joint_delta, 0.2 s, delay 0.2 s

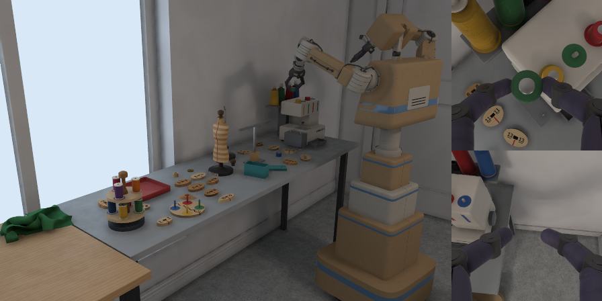R joints 149 54 -110 106 -71 12 -138, 488 -327 480, 68 19 -71, 26 -97 -1, 28, tips 0 -23 146, 0 22 147. L joints 117 16 -103 73 -62 9 -147, 577 108 339, 46 -27 -85, -50 -86 0, 25, tips 0 21 145, 0 -21 146. Torso joints 485. Base. Camera -1102 1922 721, 75 -59 -30, -62 -79 0

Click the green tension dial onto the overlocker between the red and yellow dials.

R500497500500500500502501t500500501i500500500 L500502500501501500499485t500478491i500530487 B491455479
